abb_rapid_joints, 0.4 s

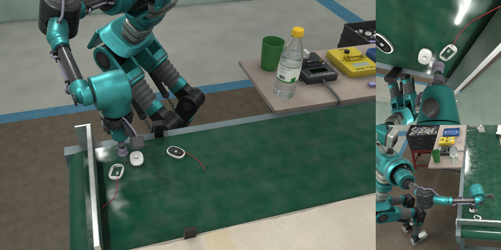R joints 65 100 -51 67 -75 77 -20, 322 -609 52, 0 0 -100, -21 -98 0, 40. Torso joints 307. Camera 735 -1025 632, -37 66 -65, 86 50 1
MoveAbsJ [65.3,99.7,-51.1,66.7,-75.2,77.0,-19.6], vmax, fine, tool0;
g_MoveTo 40.0;
Set_torso [307.2];

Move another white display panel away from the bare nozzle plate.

MoveAbsJ [64.8,98.5,-50.8,60.4,-74.7,77.9,-24.9], vmax, fine, tool0;
